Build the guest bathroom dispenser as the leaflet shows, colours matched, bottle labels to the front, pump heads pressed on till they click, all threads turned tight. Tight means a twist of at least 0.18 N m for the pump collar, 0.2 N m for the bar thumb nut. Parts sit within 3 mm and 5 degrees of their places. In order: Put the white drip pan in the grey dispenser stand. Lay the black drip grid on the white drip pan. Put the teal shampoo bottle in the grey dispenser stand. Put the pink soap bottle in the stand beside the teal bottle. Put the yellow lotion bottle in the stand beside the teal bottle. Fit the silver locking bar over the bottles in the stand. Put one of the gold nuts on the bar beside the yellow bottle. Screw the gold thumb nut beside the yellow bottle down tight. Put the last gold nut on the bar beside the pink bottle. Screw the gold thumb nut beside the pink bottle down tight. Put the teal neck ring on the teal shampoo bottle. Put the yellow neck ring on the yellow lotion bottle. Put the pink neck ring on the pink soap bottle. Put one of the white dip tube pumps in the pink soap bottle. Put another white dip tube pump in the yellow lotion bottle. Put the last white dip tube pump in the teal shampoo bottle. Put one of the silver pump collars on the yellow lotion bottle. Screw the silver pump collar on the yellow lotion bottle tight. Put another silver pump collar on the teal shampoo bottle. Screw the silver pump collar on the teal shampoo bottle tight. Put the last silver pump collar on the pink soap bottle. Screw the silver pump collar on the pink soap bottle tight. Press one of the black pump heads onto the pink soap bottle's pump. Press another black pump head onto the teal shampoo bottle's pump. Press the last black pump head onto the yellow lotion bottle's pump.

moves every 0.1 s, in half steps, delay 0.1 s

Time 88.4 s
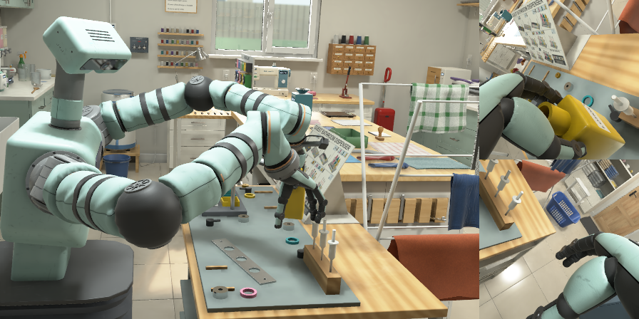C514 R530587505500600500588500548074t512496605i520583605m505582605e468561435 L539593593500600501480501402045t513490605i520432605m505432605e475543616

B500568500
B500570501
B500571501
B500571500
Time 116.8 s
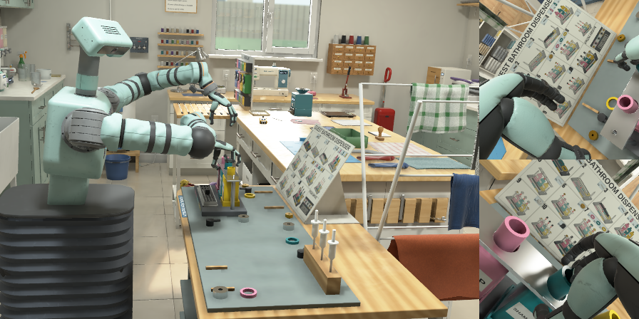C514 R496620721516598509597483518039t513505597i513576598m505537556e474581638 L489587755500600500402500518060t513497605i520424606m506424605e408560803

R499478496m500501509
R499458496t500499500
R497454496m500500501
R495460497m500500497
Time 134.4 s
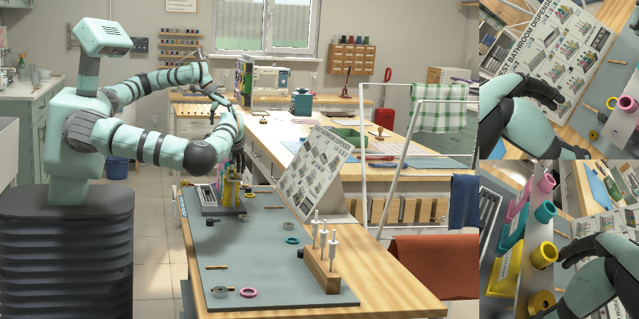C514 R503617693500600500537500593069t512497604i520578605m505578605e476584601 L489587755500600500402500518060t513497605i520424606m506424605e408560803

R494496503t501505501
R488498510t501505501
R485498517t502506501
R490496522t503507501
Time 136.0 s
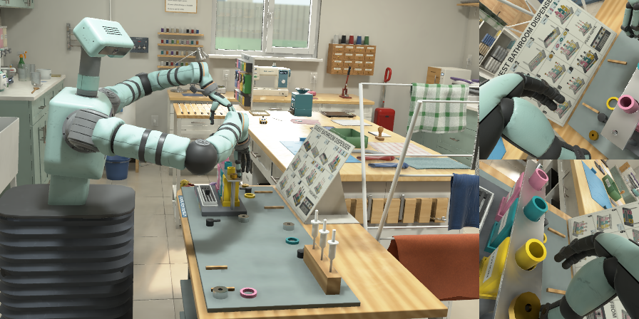C514 R507617694500600500537500593060t506506604i520578605m505578605e476584602 L489587755500600500402500518060t513497605i520424606m506424605e408560803

R472498501t506490499e498510498
R475496510t507495500
R485496517t505499500
R493498519t502504501
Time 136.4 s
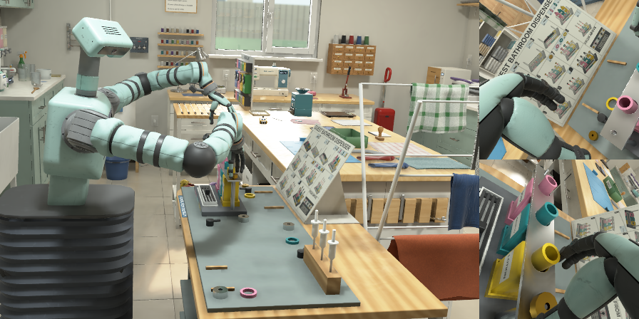C514 R502617694500600500537500593071t511494603i520578605m505578605e476584602 L488587755500600500402500518060t513497605i520424606m506424605e407560803

R501498518t501506501
R509498517t499507501
R516496511t498507501
R521496504t496508501
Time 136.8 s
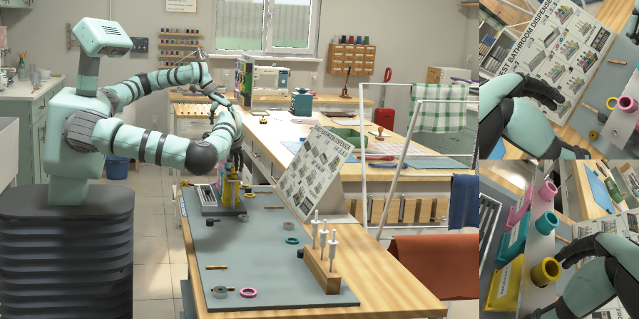C514 R502617699500600500537500593070t516496604i520578605m505578605e477584606 L489587755500600500402500518060t513497605i520424606m506424605e408560803

R524498496t493508501
R524498484t490506500
R518500475t488502500
R507500470t489497499
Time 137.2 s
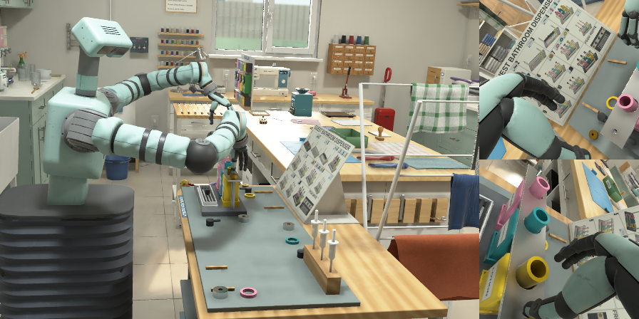C514 R506617699500600500537500593058t518507605i520578605m505578605e477584608 L488587756500600500402500518060t513497605i520424606m506424605e408560803

R495498470t492492499
R485496474t496489499
R477496482500498500500t501488499
R474498488t504489499
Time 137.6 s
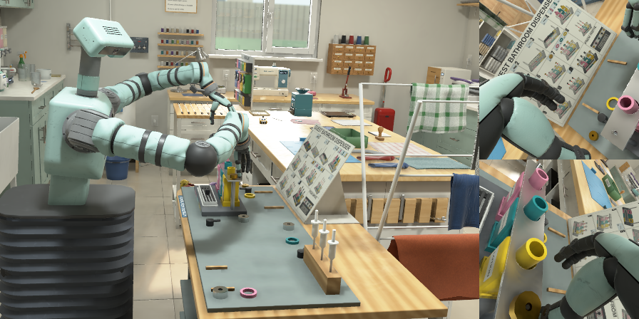C514 R507617694500600500537500593058t505508604i520578605m505578605e476584603 L489587755500600500402500518060t513497605i520424606m506424605e408560803

R473498499t507491499
R475496508t508495500
R483496517t506498500
R494498523t503503501
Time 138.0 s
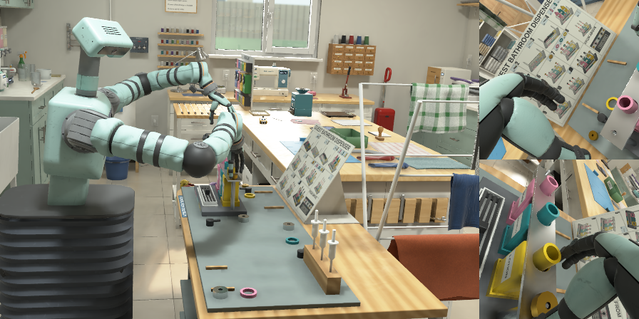C514 R501617694500600500536500593070t510496603i520578605m505578605e476584602 L489587755500600500402500518060t513497605i520424606m506424605e408560803

R502498524t501505501
R509496519
R517496513t498505501
R523498504t496504501
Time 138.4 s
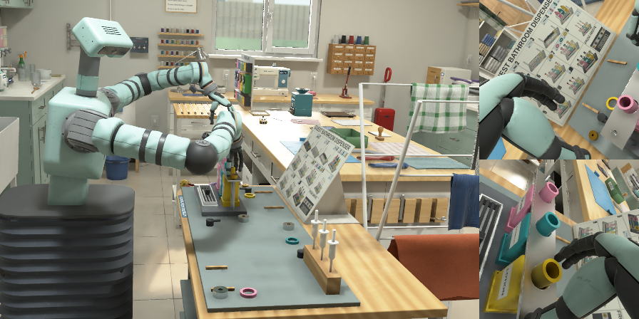C514 R502617699500600500536500593068t516498604i520578605m505578605e477584607 L489587755500600500402500518060t513497605i520424606m506424605e408560803

R525498494t495503500
R525498481t492502500
R520498472t491499499
R507498468t492496499
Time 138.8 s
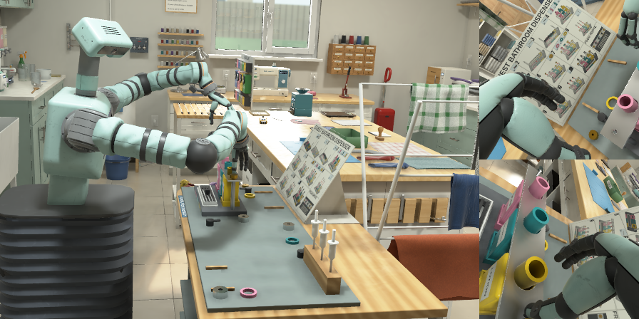C514 R507617700500600500536500593060t517506605i520578605m505578605e477584608 L489587756500600500402500518060t513497605i520424606m506424605e408560803

R494498468t494492499
R483498473t497490499
R474498476t501489499
R468496481t503493499
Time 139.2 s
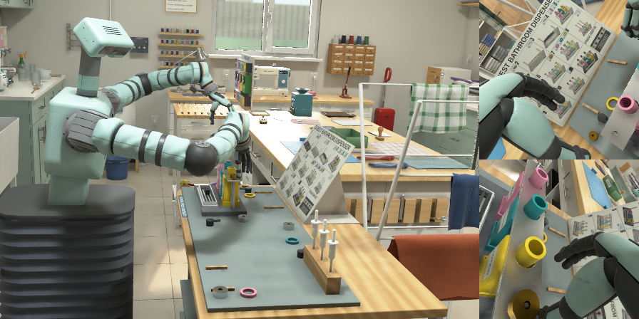C514 R507617694500600500536500593062t507503604i520578605m505578605e476584603 L489587755500600500402500518060t513497605i520424606m506424605e408560803

R470498481t504497500
R479500475t504501501
R488498476t503503501
hold
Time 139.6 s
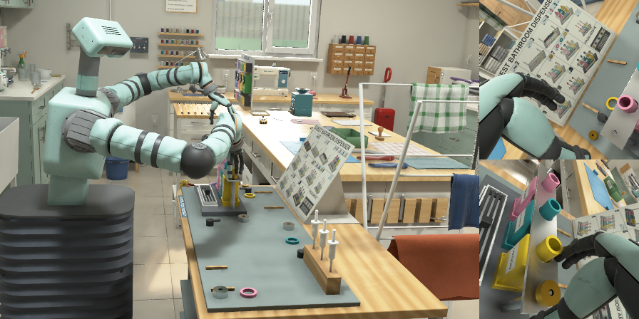C514 R501617689500600500536500593068t511497604i520578605m505578605e475584597 L489587755500600500402500518060t513497605i520424606m506424605e408560803

hold
hold
hold
hold
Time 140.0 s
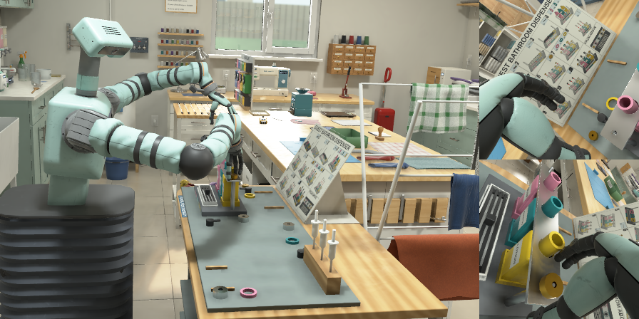C514 R501617688500600500536500593066t512500605i520578605m505578605e475584596 L489587755500600500402500518060t513497605i520424606m506424605e408560803

hold
R500498498
hold
hold
R499496496t500503500i500498500m500497500
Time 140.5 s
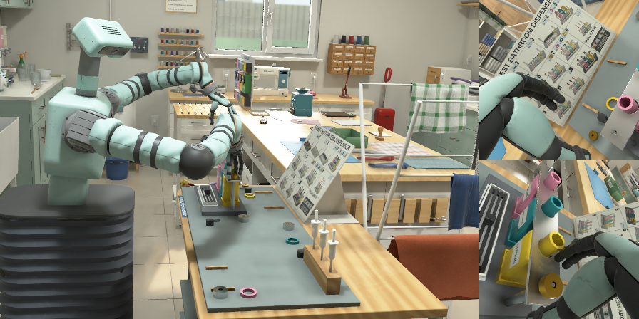C514 R501617688500600500536500593066t512500605i520578605m505578605e475584596 L489587755500600500402500518060t513497605i520424606m506424605e408560803

Rt500505500i500495500m500495500
R497498496m500495500
Rt500505500i500495500m500495500
Rt500505500i500495500m500495500
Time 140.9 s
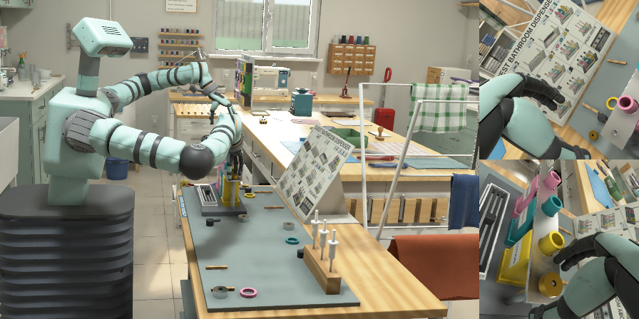C514 R501617688500600500536500593056t512505605i520573605m505573605e475584596 L489587755500600500402500518060t513497605i520424606m506424605e408560803

R498498498500494498500i500495500m500495500
R498498498500462500500t500504500i500495500m500495500
R498498498500426500500t500504500i500495500m500495500
R498496498500412500500t500504500i500495500m500495500
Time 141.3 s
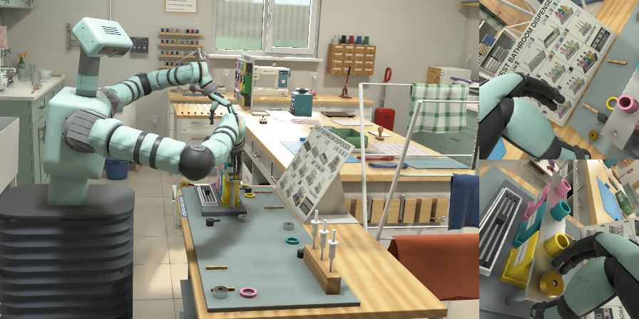C514 R501618687500600499516501599047t512509605i520568605m505568605e475585596 L489587755500600500402500518060t513497605i520424606m506424605e408560803

R498496498500410500500t500504500i500495500m500495500
R498496498500410500500t500504500i500495500m500495500
R496498499500416500500t500504500i500495500m501496500
R496496501500446500500t500504500i500495500m500496500
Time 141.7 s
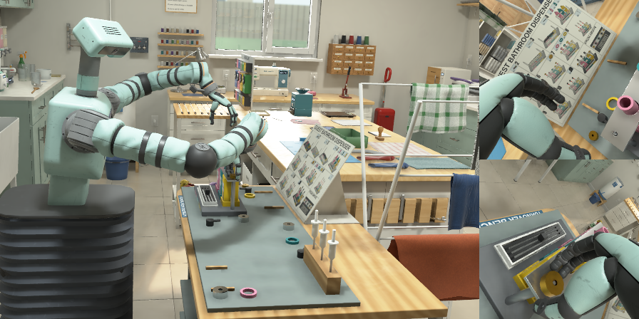C514 R501618687500600500450500587036t512513605i520562605m505561605e476586606 L489587755500600500402500518060t513497605i520424606m506424605e408560803

Rt500504500i500495500m500495500
Rt500505500i500495500m500495500
Rt500505500i500495500m500496500
Rt500505500i500495500m500495500
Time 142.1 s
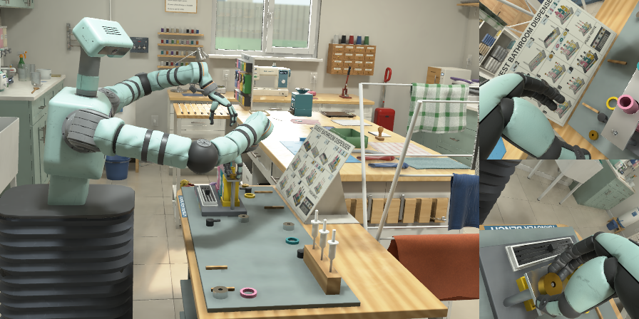C514 R501617688500600500437500578025t512518605i520556605m505556605e477585612 L489587755500600500402500518060t513497605i520424606m506424605e408560803

Rt500505500i500494500m500495500
Rt501505499i500497499m500498499
R498498498500504500500t501515496i499493497m500495497
R499498496500530500500t503524491i498490495m499491495
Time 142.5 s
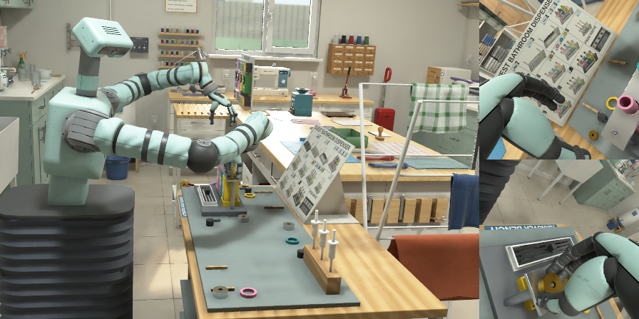C514 R501617688500600500438500578021t512520605i520553606m505554605e477585612 L489587755500600500402500518060t513497605i520424606m506424605e408560803

R499498496500558498500t503526490i498488495m499490495
R497498496502570498500t504526491i498487496m499489496e489514449
R498496498502574500500t503524492i498486496
R498496498502574502500
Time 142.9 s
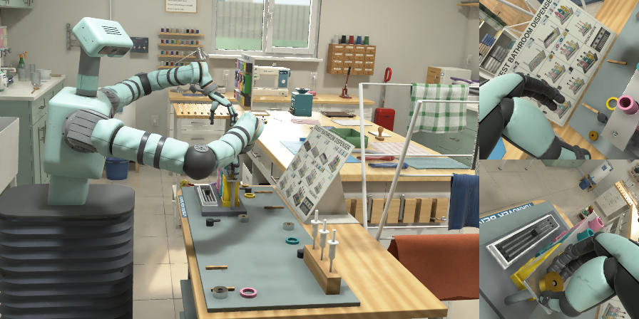C514 R501618688501600500476500597018t512523604i520553605m504553605e476587604 L489587755500600500402500518060t513497605i520424606m506424605e407560803

R498498498502568500500t504524491
R498496498502542500500
hold
hold
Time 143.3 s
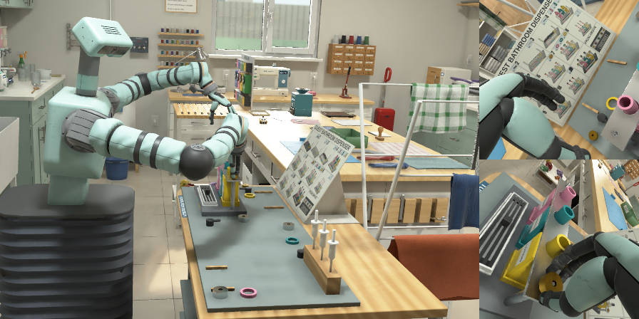C514 R501618688500600501516499599018t511523604i520553606m504553605e475585596 L489587755500600500402500518060t513497605i520424606m506424605e407560803

hold
R498498498500526500500
R500498498498552500500
R500498498500560500500
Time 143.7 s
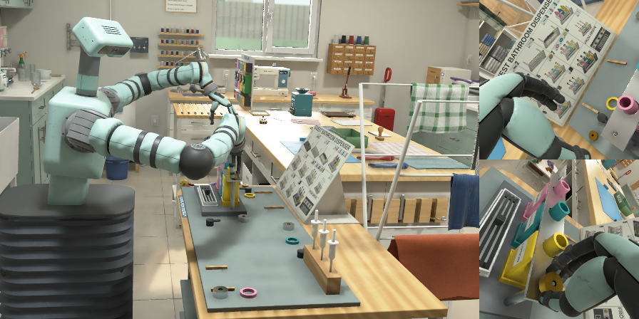C514 R501618688500600500529500596018t511523604i521553606m504553605e475584596 L489587755500600500402500518060t513497605i520424606m506424605e408560803

R500498498500560498500e503490504
R499498496500560500500i497485494
R499498496500556500500
R500496498500536500500
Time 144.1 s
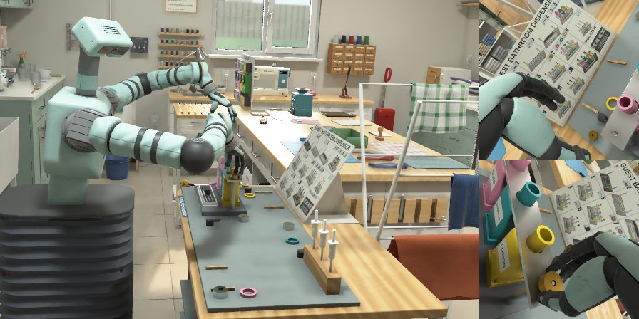C514 R501618688500600500568500573018t512523604i520553606m504553605e475581596 L489587755500600500402500518060t513497605i520424606m506424605e408560803

hold
hold
hold
R497498496500526500500
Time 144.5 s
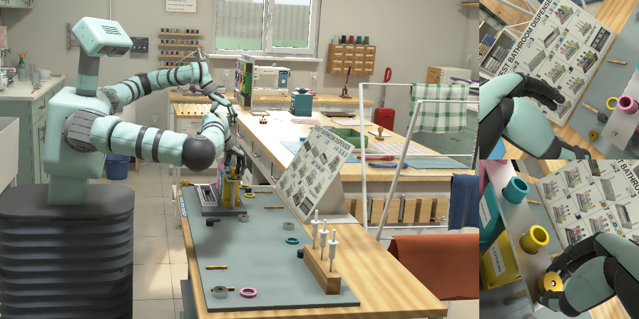C514 R502618688500600500576500565018t512522604i520553605m504552605e476579598 L489587755500600500402500518060t513497605i520424606m506424605e408560803

R497498496500552500500
R499496496500560500500
R499496496500560500500
R499496496500560498500
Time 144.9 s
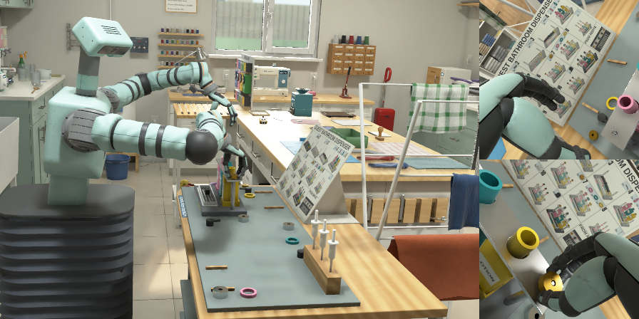C514 R502618688500600500594500534018t513522604i520553605m504552605e477576603 L489587755500600500402500518060t513497605i520424606m506424605e408560803

R499496496500556498500
R499496496500534500500
R499496496500512500500
hold
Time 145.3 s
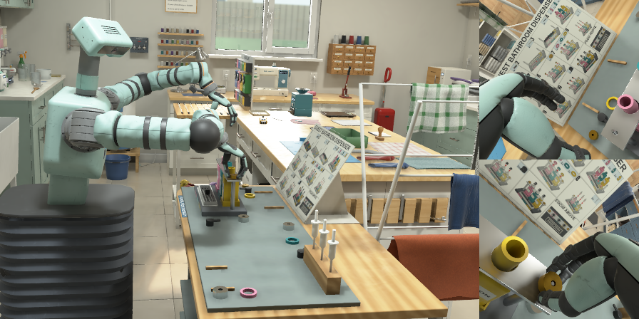C514 R502618687500600500600500502018t513522604i520553605m504552605e478571611 L489587756500600500402500518060t513497605i520424606m506424605e408560803

hold
R497496496500520500500
R497496496500542500500
R497496496500550500500
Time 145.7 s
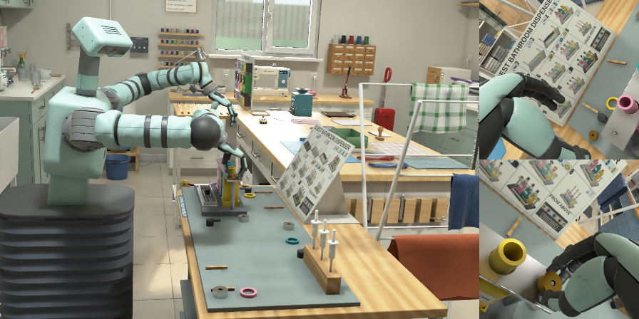C514 R502618687501600500599499485018t513522604i520553605m504552605e479567616 L489587755500600500402500518060t513497605i520424606m506424605e408559803

R497496496502546500500
R499496496500528500500
R499496496500510500500
hold
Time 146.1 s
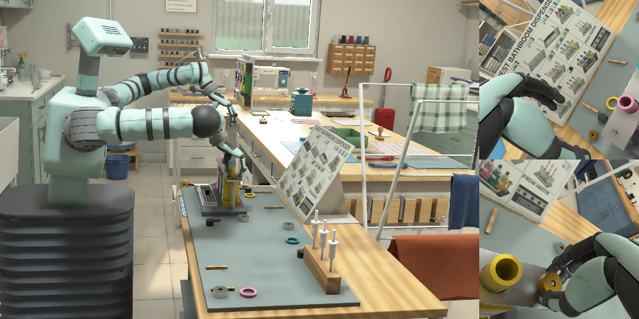C514 R502618687500600500593499464018t512522604i520552605m504552605e478563621 L489587756500600500402500518060t513497605i520424606m506424605e408559803

hold
Rt502513497i499493498m501495498
Rt500501500i500500501m500499500
Rt500499500i500501500m500501500
Rt500499500i500502500m499502500
Rt500499499i500502499m500502499
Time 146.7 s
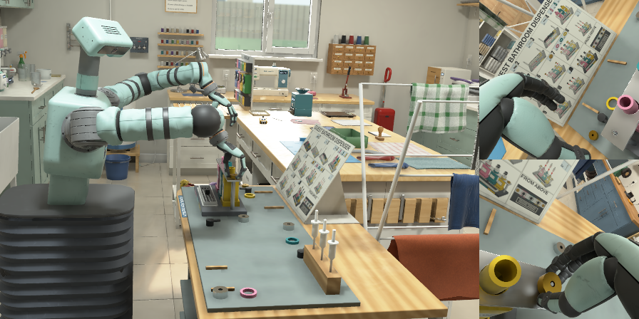C514 R502617687501600500593499464021t512520605i520554606m504552605e478562622 L489587755500600500402500518060t513497605i520424606m506424605e408559803

Rt500498500i500503500m500503500
Rt500493500i500509500m500509501
Rt500490500i500512500m501513501
Rt501493500
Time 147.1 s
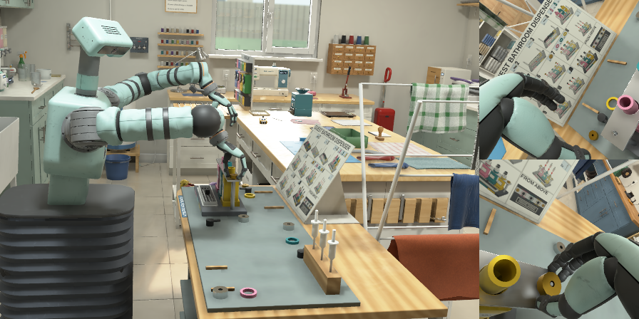C514 R502618687500600500593500464031t512515604i520560606m504559605e478562621 L489587755500600500402500518060t513497605i520424606m506424605e408559803

Rt501497500
hold
hold
R496498499500482500500
R496498501500448500500
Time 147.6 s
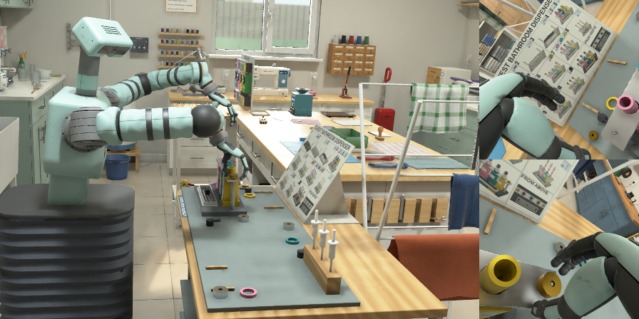C514 R502618687500600500593500464044t513510604i520567605m505567606e478562622 L489587755500600500402500518060t513497605i520424606m506424605e408559803

R498498500500426500500
R499498496502418500500
R497496496502418500500e490560433
R498496498500418500500
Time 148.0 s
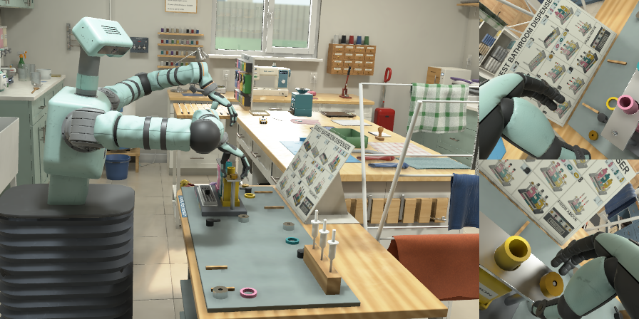C514 R501618688500600500599500513044t513510604i520567605m505567606e478572609 L489587755500600500402500518060t513497605i520424606m506424605e408560803

R498498500500418500500
R498498500502418500500
R498498498502418500500
R498498498502418502500
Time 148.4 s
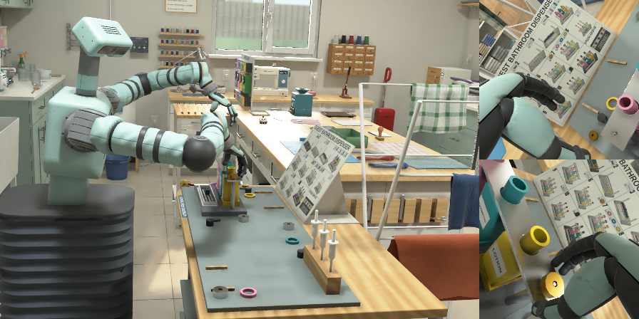C514 R501618688500600499573500568044t513510604i520567605m505567606e476581598 L489587755500600500402500518060t513497605i520424606m506424605e407560803

R500496498502436502500
R500496498502470500500
hold
hold
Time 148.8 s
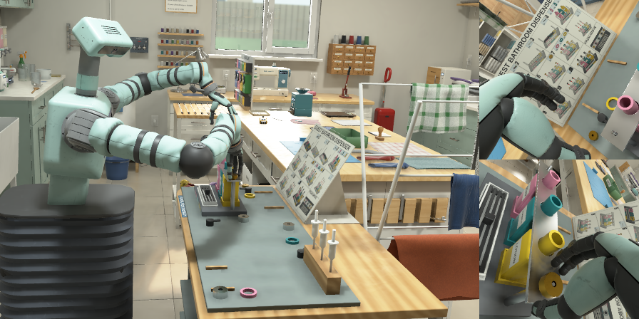C514 R501618688500600500536500593044t513510604i520567605m505567606e475583596 L489587755500600500402500518060t513497605i520424606m506424605e408560803

R498494498500500500500t500504500i500497500m500497500
R497492496t500506500i500495500m500495500
R497496496m500495500
Rt500505500i500495500m500495500
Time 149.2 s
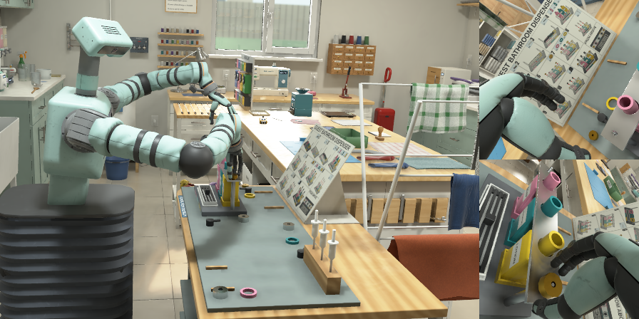C514 R501617688500600500536500593039t513513605i520565605m505565606e475583595 L489587755500600500402500518060t513497605i520424606m506424605e407559803

Rt500504500i500495500m500495500
R498498498500494500500t500504500i500495500m500494500
R498498498500462500500t500504500i500495500m500494500
R498498498500426500500t500504500i500495500m500494500e504520524
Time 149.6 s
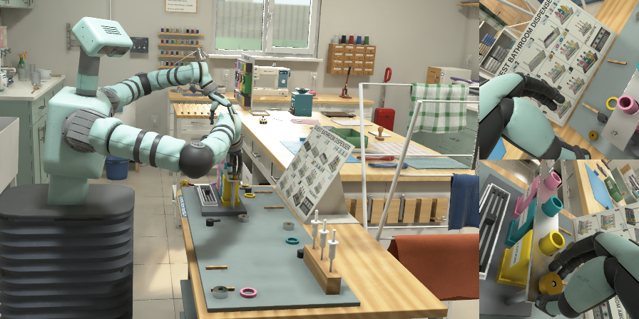C514 R501617688500600500534500594028t513518605i520559605m505559606e475583595 L489587755500600500402500518060t513497605i520424606m506424605e408559803

R498498498500412500500t500504500i500495500m500497500
R498496498500410500500t500505500i500495500m500500499
R498496498500408500500t499500500i500495500
R496496499500414500500t499505499i499497499m500496499
